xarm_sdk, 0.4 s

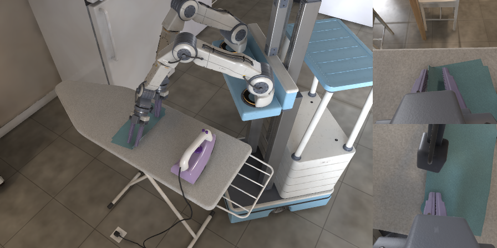R 705 9 898, 20 27 -94, 79 -62 0, 0. L 836 170 909, 40 47 -79, 76 -65 0, 30. Camera 731 1100 2035, -10 -66 -75, -98 19 -3
right.set_servo_cartesian([705.5, 9.5, 897.6, -179.7, -19.6, 51.7])
right.set_gripper_position(3)
left.set_servo_cartesian([836.1, 169.9, 909.2, 180.0, -38.1, 49.8])
left.set_gripper_position(320)

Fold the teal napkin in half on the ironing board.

right.set_servo_cartesian([708.6, -3.2, 916.1, -179.7, -19.5, 51.8])
right.set_gripper_position(55)
left.set_servo_cartesian([818.9, 184.9, 900.1, 180.1, -38.0, 49.8])
